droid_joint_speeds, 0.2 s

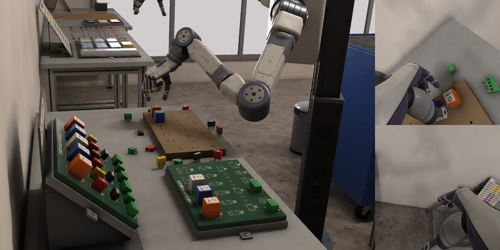R joints 114 27 -97 92 -102 78 -112, 614 -64 327, 0 0 -100, 100 0 0, 96, tips 15 -12 123, 21 106 124, 4 106 125, -13 107 122, -28 104 102. L joints 17 45 -15 125 22 -99 53, 493 326 91, -1 1 -100, -90 -43 0, 25, tips 15 -19 124, 15 -75 125, 6 -43 74, -10 -40 66, -21 -39 59. Torso joints 727. Base. Camera 149 1815 554, 14 -93 -35, -99 -17 4

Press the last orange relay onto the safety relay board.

[0.00, 0.00, 0.00, -0.01, 0.00, 0.00, -0.01, 0.00, 0.000, 0.000, 0.000, 0.000, 0.000, 0.000, 0.000, 0.000, 0.000, 0.000, 0.000, 0.000, 0.000, 0.000, 0.000, -0.08, -0.06, -0.06, -0.07, -0.13, 0.15, 0.04, 0.74, 0.000, 0.000, 0.000, 0.000, 0.000, 0.000, 0.000, 0.000, 0.000, 0.000, 0.000, 0.000, 0.000, 0.000, 0.000, 0.000, 0.000, 0.000, 0.00]
